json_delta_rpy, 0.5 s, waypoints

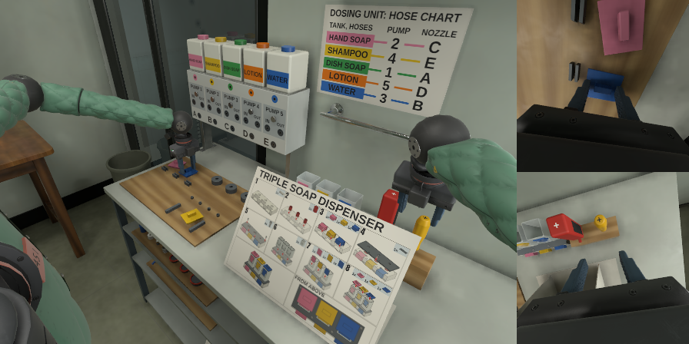R 766 -369 260, 33 1 -94, 1 -100 -1, 57. L 742 495 33, 0 0 -100, 100 -1 0, 45. Base. Camera 163 -458 669, 62 58 -52, 68 -73 0

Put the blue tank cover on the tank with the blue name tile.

{"right": {"position": {"x": 0.0, "y": 0.5, "z": 0.1}, "rotation": {"roll": 0.1, "pitch": 0.0, "yaw": 0.0}}, "left": {"position": {"x": 0.0, "y": 0.0, "z": 5.7}, "rotation": {"roll": 0.0, "pitch": 0.1, "yaw": -0.9}, "grip": 0.18}}
